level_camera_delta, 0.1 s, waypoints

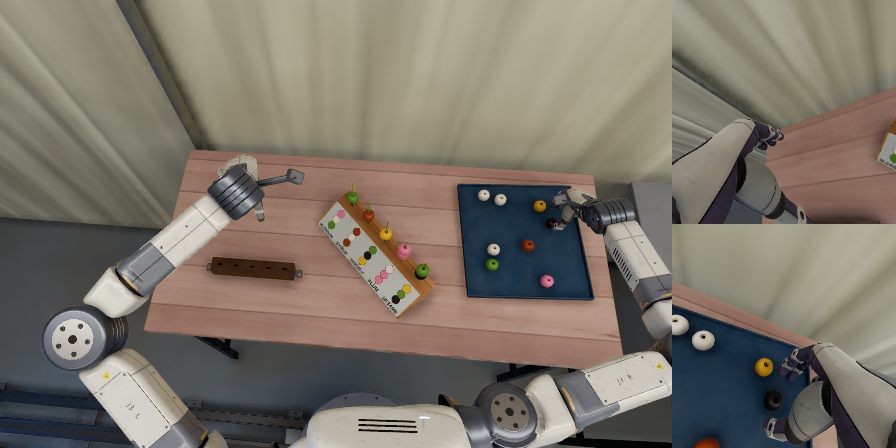R 565 1087 506, -15 99 -5, 31 9 95, 54, tips 15 13 124, 24 82 125, 6 81 125, -10 40 66, -21 39 60. L -187 845 455, 0 100 0, 25 0 -97, 96, tips 15 12 123, 21 -106 124, 4 -106 125, -13 -107 122, -28 -104 102. Base. Camera 1151, -2 91 41, 100 2 0

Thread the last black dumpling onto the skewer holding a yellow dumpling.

R508502501500501499499t500500500i500500500m500500500r500500500l500500500 L501500500 B500500500
